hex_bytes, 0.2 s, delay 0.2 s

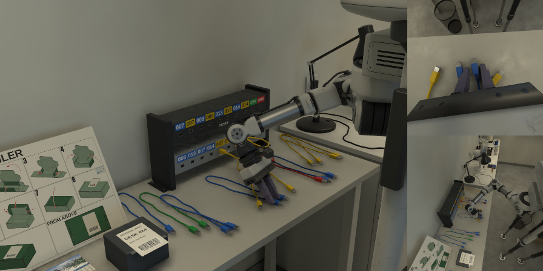R 186 678 1145, 46 82 -34, -59 0 -81, 24. Camera 1457, -1 38 93, 100 3 0

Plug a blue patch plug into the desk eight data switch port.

800800800800800800FFF
